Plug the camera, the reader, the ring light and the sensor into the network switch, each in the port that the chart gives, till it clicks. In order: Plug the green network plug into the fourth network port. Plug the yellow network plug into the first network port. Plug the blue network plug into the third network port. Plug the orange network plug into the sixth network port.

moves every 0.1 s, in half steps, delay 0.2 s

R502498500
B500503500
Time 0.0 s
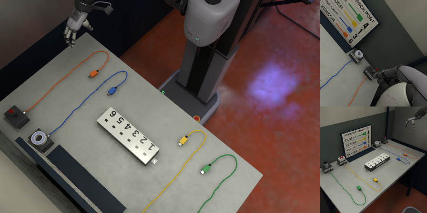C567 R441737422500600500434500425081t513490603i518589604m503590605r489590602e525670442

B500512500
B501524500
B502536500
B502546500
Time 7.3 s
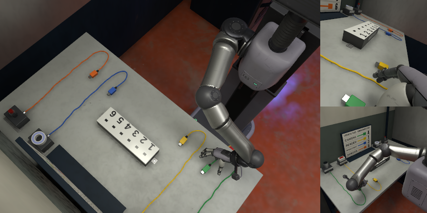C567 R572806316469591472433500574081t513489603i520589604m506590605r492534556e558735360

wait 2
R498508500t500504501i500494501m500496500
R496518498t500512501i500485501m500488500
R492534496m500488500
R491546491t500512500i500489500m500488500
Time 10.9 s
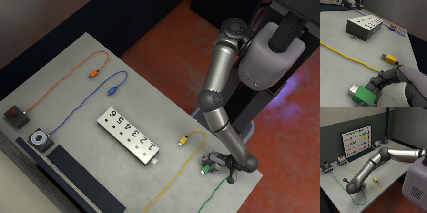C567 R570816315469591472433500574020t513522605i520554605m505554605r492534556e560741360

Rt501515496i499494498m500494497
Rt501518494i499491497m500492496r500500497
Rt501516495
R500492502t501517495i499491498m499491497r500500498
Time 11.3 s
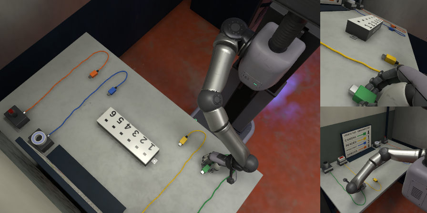C567 R570816315469591472433500574017t513524604i520554605m505554605r492534554e560741360

R500478502r500500498
R494450506502494502500r500500498
R481418511504480506500
R467398518511458513500i499491497r500500498
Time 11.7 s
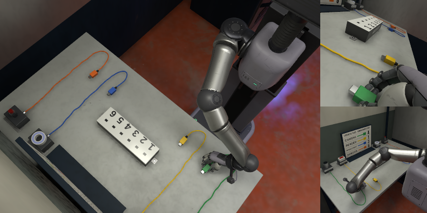C567 R569811315469591471431499573017t513524604i520553605m505553605r492534551e559739360

R450398529519432523500e460382524
R438414536530416534500e466376532
R425432543537408542500t502518494r500501498
R419446547543408549500
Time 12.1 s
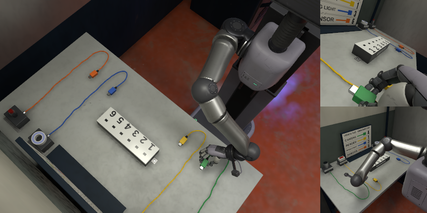C567 R562796319469590469412485545017t513524604i520553605m505553605r492534549e552721363

R413458549549408553500
R411468548552410557500
R411476548556414562500r500501499
R409482550558416562500
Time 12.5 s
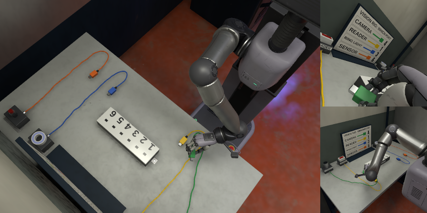C567 R545788328455585473416450478017t513524604i520553605m505553605r492535548e549705371

R409488550560416564500
R405490550560416564500e515454523
R405494548558416564500e511468517
R403496548554414562500
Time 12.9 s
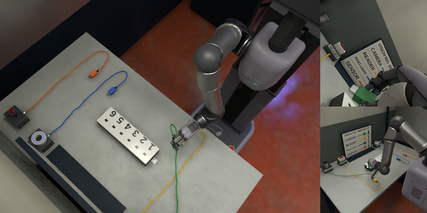C567 R528785336437574474463443426017t513524604i520553605m505553605r492536547e551694375

R401498546552412561500
R399498544546412561500
R397500542540412561500
R393502539532412560500
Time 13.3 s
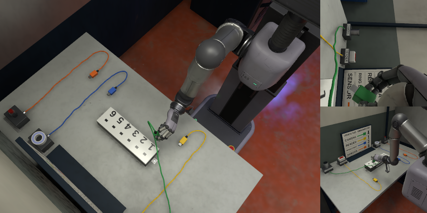C567 R512785342430560462518462409017t513524604i520553605m505553605r492536547e552693376

R387504539524414558500
R384514535517428547500
R380530528510452533500
R401546520505474518500
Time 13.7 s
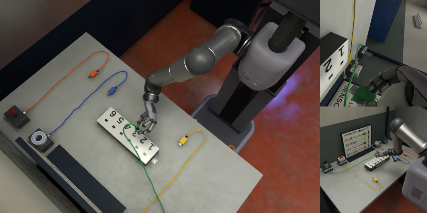C567 R493785348438545436568491427017t513524604i520553605m505553605r492536547e542704376

R437554510
R472546504
R494530500
R500514500
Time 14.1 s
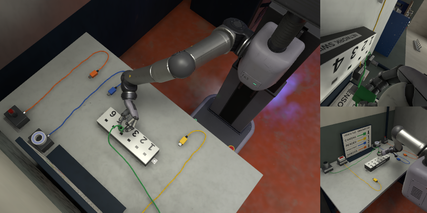C567 R479793350442542430577498436017t513524604i520553605m505553605r492536547e532717380

hold
R502500500
hold
hold
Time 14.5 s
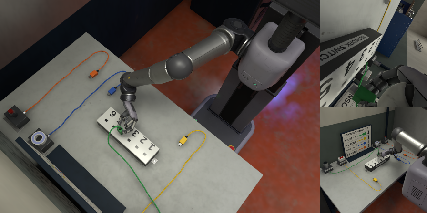C567 R479796350442541430576498436017t513524604i520553605m505553605r492536547e531719381

hold
hold
R504498498
hold
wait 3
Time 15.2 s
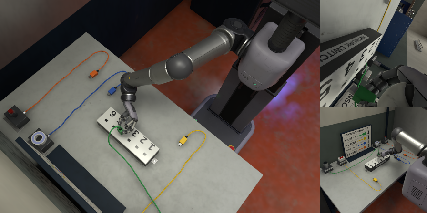C567 R479796350442541430576498436017t513524604i520553605m505553605r492536547e532719381

R502500500
R502504500502498504500
R502508500504498504500
R502510500
R502510500502500502500
R504510500
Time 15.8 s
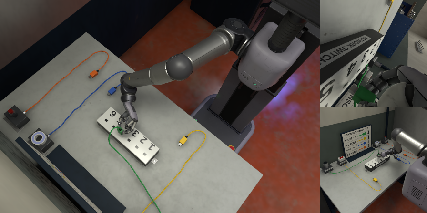C567 R479797350442542430577501436017t513524604i520553605m505553605r492536547e532720380

R502510500
R502512500
R502510500
hold
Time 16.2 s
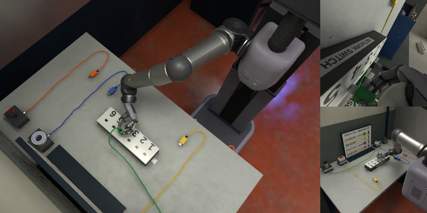C567 R479799350442541430577501436017t513524604i520553605m505553605r492536547e531722380

hold
R502502500
hold
hold
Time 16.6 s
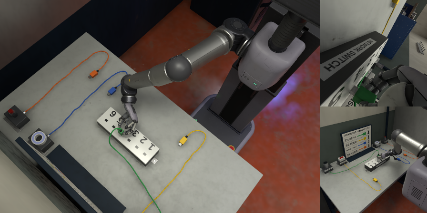C567 R479800350442541430577501436017t512524604i520553605m505553605r492536547e531722380

hold
R500508500498502498500t503522492i498488496m500489495r500501500
R498516500496502496500t503523491m500488494
R498520502496504496500t503524491i498487495
R496522504496504496500
R496522504
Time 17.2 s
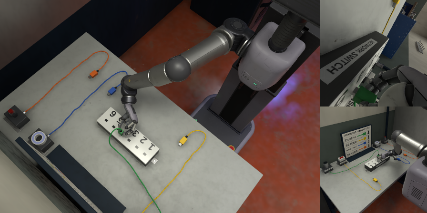C567 R479801350441540430576498435016t511524604i520553605m505554605r492536547e530724381

R494524504500502496500
R494524504t507523491i498488496
R492522503
hold
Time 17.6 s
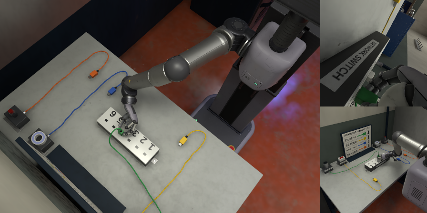C567 R479803350441540430576496435016t509525604i519553605m505554605r492536547e529726382

R494520504t506523491i499488496m499488495
hold
R494518504
hold
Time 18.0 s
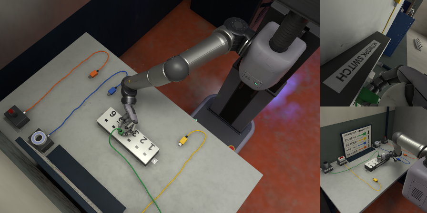C567 R479804350441540429576496435016t507526603i518554605m504555605r492536547e529727383

hold
R498500500504500500500
R502490496
R502488494504500502500
R502490496
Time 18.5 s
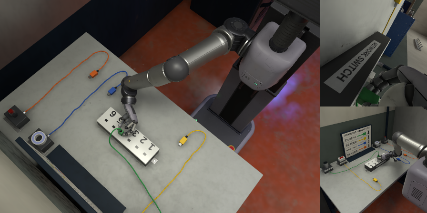C567 R479803350442541430576497435016t509526603i519554605m504555605r492536547e529726382

hold
Rt504523491
hold
hold
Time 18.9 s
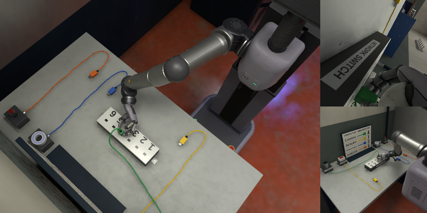C567 R479803350441541430576498435017t510525604i519554605m505554605r492536547e530725381

R502496498t502512496i500494498m500494498
R504498498t501500500i500499500m500499500
R504500500t500499500i500501500m500501500
R506498504t500498500i499503500m500503500
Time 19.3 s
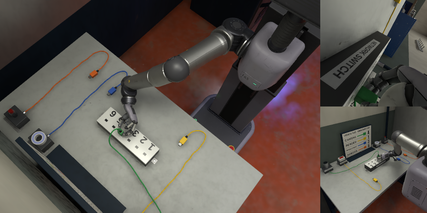C567 R479803350441541430576498435019t511523604i520555605m505555605r492536547e530725381

R509496511t500497500i499504500m500504500
R519488521500500498500t500492500i500508500m500508500r500499502
R541474543500502496500t501493500r500499504
R562460562501510490500t502495500r500499504
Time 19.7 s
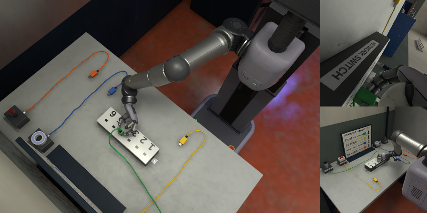C567 R480802351441541430576498435028t510520604i519559605m505560605r492536547e530724381

R574450567500534470500r500499505
R579446557497560446500r500499504
R582448533493580427500r500499504
R586454507487590419500
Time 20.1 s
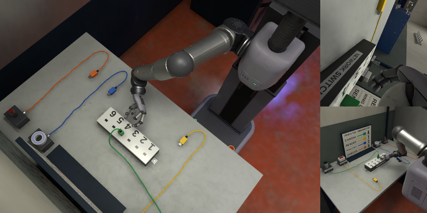C567 R491795362437550441563487423037t512515604i519564605m505564605r492535553e533711381

R585462483479594419500
R584470467473596420500
R581480459467598424500
R581490457465600426500
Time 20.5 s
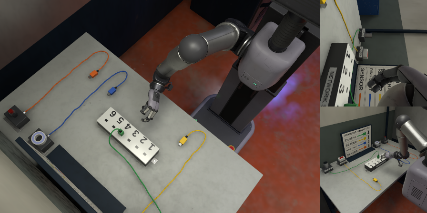C567 R505789362442575468501461408037t512515604i519564605m505564605r492534556e542693385

R581498459460602429500
R583502463458604431500
R584510469456608437500
R586514473456610441500
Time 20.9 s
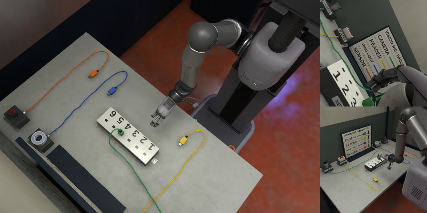C567 R521789354465591478427459446037t512515604i519564605m505564605r492534556e546686388

R587522480457610447500
R587526483457612453500
R587534485458612459500
R585542487462610468500
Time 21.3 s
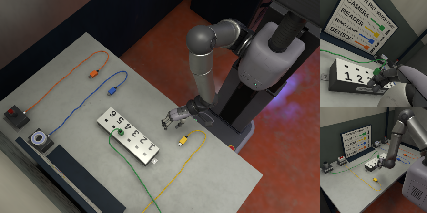C567 R536792350477593471403481514037t512515604i519564605m505564605r492534556e544691385

R575556491471590478500
R561564494481564487500
R540554497490536493500
R520536499
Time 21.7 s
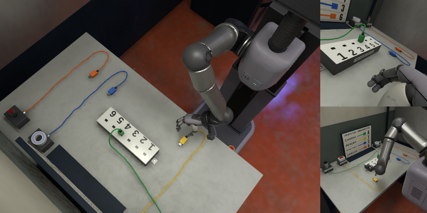C567 R548802348473591468421499561037t512515604i519564605m505564605r492534556e543704375

hold
R502506502
hold
hold
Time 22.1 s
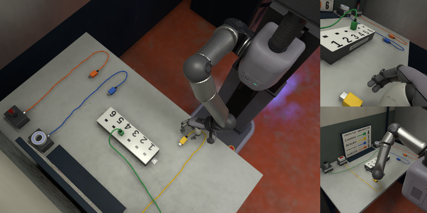C567 R549805348473591468424500565037t512515604i519564605m505564605r492534556e544708373

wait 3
R500500500
hold
hold
R498508498
R494518496
R491536491
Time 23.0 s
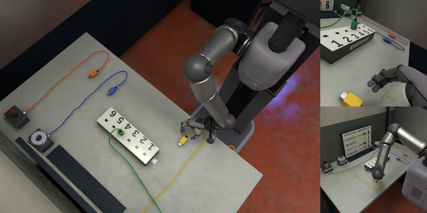C567 R549806348473591468424500564037t512515604i519564605m505564605r492534556e544708372

R489548489500502502500
R489546489
R493536492
R494524496
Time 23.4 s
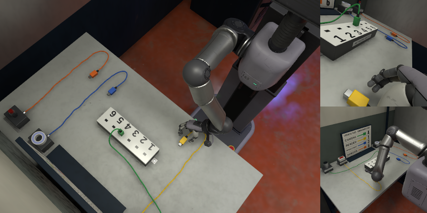C567 R547813346472591468424500565037t512515604i519564605m505564605r492534556e544714370

R498514498
hold
hold
hold
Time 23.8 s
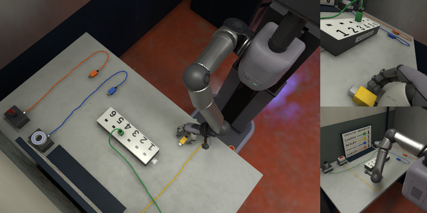C567 R546816346472591468424500565037t512515604i519564605m505564605r492534556e545717369

Rt500504501i500496500m500496500
Ri500495500m500495500
Rt500505500i500495500m500495500
Rt500505500i500495500m500495500
Rt500505500i500495500m500495500
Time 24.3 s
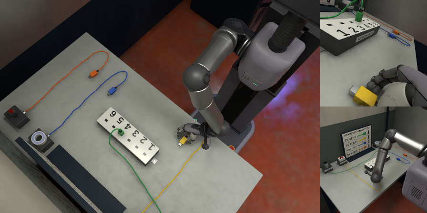C567 R546816346472591468424500565027t512519605i519558605m505559605r492534556e545717369

Rt500505500i500495500m500495500
Rt500505500i500495500m500495500
Rt500500499i500499500m500497500
Rt501507498i500497499m500497499r500500499
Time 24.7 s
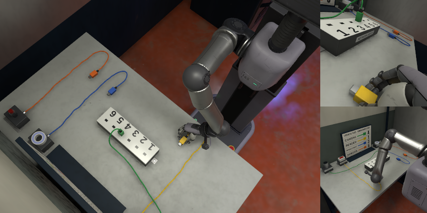C567 R546816346472591468424500565020t512522605i520554606m505554606r492534556e545717369

Rt502515496i499494498m500495497r500500497
R502498500t502520494i499491497m500492496
R502486500r500500498
R500468500496502498500i499490497m500491497r500500498
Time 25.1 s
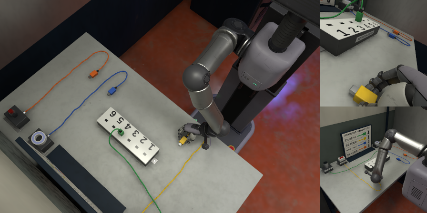C567 R546816346472591468424500565017t513524604i520554605m505554605r492534553e545717369

R494442500476514494500r500500498
R488422499453528489500r500500498
R482420499429546479500
R478430497412558470500t502519494m499491496r500500498
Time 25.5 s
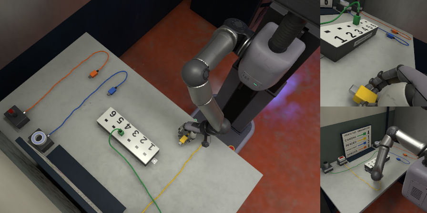C567 R545808345472587460429509570017t513524604i520553605m506553605r492534551e541710374

R472442494406566460500
R467448490405568454500
R461454485407570446500r500501498
R457462481410570440500
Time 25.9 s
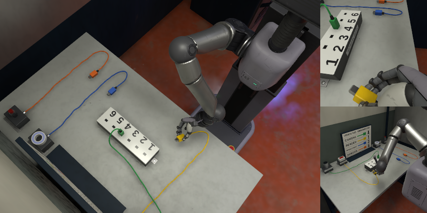C567 R540796343467563430463560571017t512524604i520553605m506553605r492534549e529704393

R453468479414570434500
R449474477416570431500
R446480474421568425500r500501499
R442484472423564419500
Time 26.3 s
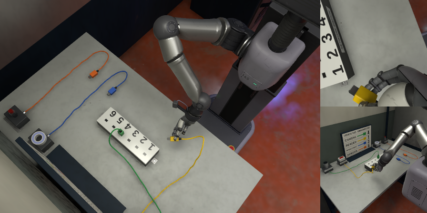C567 R532790339453537420517593533017t512524604i520553605m506553605r492535547e518712417

R442490470425560415500
R440492470427558411500
R438498472432552405500
R436502472436546402500
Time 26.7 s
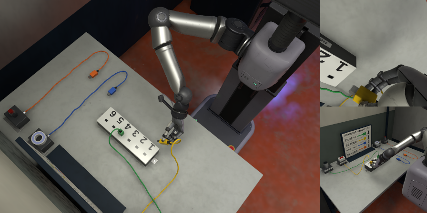C567 R520787334438529427567569471017t512524604i520553605m506553605r492536546e516726435

R434510470440540402500
R432520470448532407500
R445536476464522434500
R463546486480510463500
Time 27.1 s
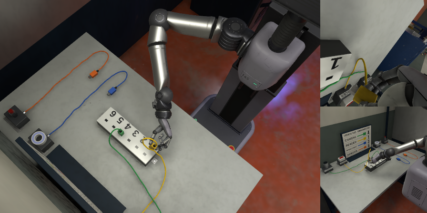C567 R508789329441539430579510439017t512524604i520553605m506553605r492536546e517739442

R483540491
R494524496
R500510498
hold
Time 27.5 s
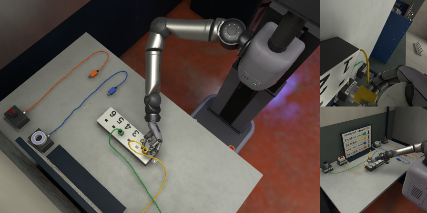C567 R505796327443542429578498437017t512524604i520553605m506553605r492536546e518747441

hold
Rt503519494
hold
hold
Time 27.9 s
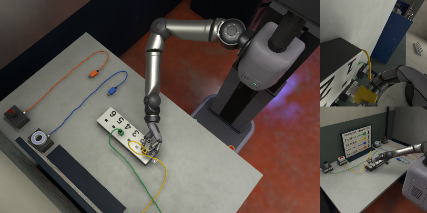C567 R505796328443541429578498437017t513524604i520553605m506553605r492536546e518748441

hold
R502500498
R502504496504502500500
R502508496508504501500
R502510496510504501500
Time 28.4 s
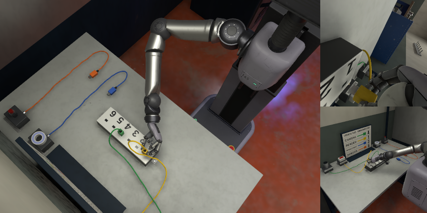C567 R505796327443542429578498437017t513524604i520553605m506553605r492536546e518748440

R502510498
R502510498
R502512500
R502512500
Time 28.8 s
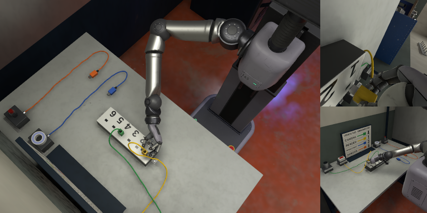C567 R505798327442545432576501436017t513524604i520553605m506553605r492536546e518747439

R502512500
R502508498
hold
hold
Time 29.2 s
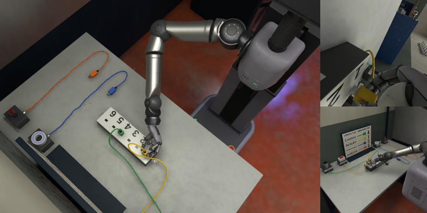C567 R505800327442544432576501436017t513524604i520553605m505553605r492536546e518749439

hold
R500510500498500498500t503523492i498489496m499489496
R498518500496502496500t503526491i498487496m499488495
R496522502496504496500t503526490
R496524504496504496500t504526490
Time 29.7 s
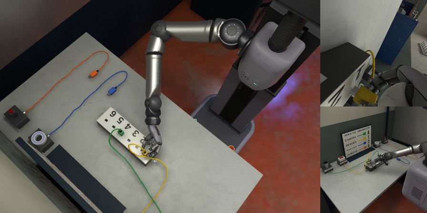C567 R505801327442544432576500436017t512524604i520553605m505553605r492536546e518750439

R494528504t505526490i498487495m500487494
R492532503500502496500
R492532503
R492530503
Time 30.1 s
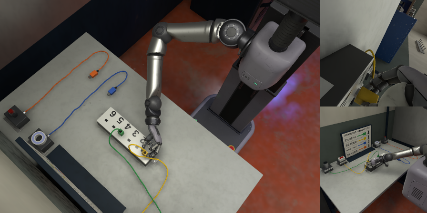C567 R505803327442543431576497435016t509524604i520552605m505553605r492536546e520754439

hold
R492526501
R492526501
hold
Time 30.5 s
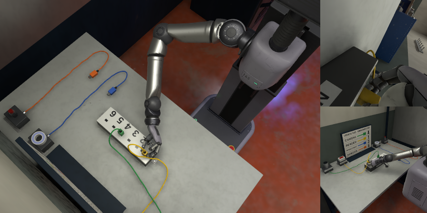C567 R504804328442543430576496435016t507525604i519553605m506554605r492536546e520755439

hold
hold
R496506498506500500500
R500492496508500503500
R500490494
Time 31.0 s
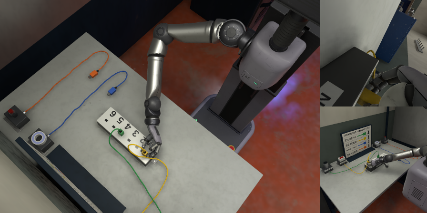C567 R504804328442543430576496435016t506525604i519553605m506554605r492536546e520755439

hold
R500494496
hold
hold
